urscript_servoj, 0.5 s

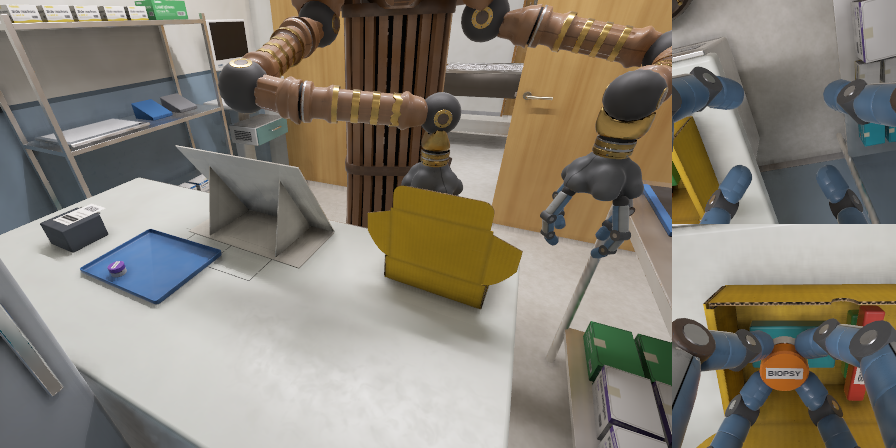R joints 19 77 -101 108 74 -84 72, 541 71 98, 0 0 -100, 94 33 0, 31, tips 0 -25 178, 25 0 178, 0 26 178, -25 0 178. L joints 69 79 -97 113 77 -87 -33, 603 376 139, 0 0 -100, -21 98 0, 89, tips 0 54 179, 55 0 179, 0 -54 179, -55 0 179. Torso joints 375. Base. Camera 1256 -55 549, -85 -11 -52, -11 99 -4
servoj([0.3290, 1.3484, -1.7580, 1.8838, 1.2973, -1.4601, 1.2489]) # right
rq_move(214) # right
set_thumb([0.000, -0.025, 0.178]) # right
set_index([0.025, 0.000, 0.178]) # right
set_middle([0.000, 0.026, 0.178]) # right
set_ring([-0.025, 0.000, 0.178]) # right
servoj([1.2008, 1.3775, -1.7002, 1.9638, 1.3369, -1.5247, -0.5780]) # left
rq_move(139) # left
set_thumb([0.000, 0.054, 0.179]) # left
set_index([0.055, 0.000, 0.179]) # left
set_middle([0.000, -0.054, 0.179]) # left
set_ring([-0.055, 0.000, 0.179]) # left
set_torso([0.375])
set_base([0.000, 0.000, 0.0000])

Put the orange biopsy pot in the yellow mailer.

servoj([0.3420, 1.3068, -1.8133, 1.7985, 1.2516, -1.3960, 1.1751]) # right
rq_move(234) # right
set_thumb([0.000, -0.012, 0.171]) # right
set_index([0.007, 0.000, 0.168]) # right
set_middle([0.000, 0.008, 0.169]) # right
set_ring([-0.007, -0.001, 0.169]) # right
servoj([1.2015, 1.3767, -1.7012, 1.9644, 1.3356, -1.5240, -0.5781]) # left
set_base([0.000, 0.000, -0.0003])
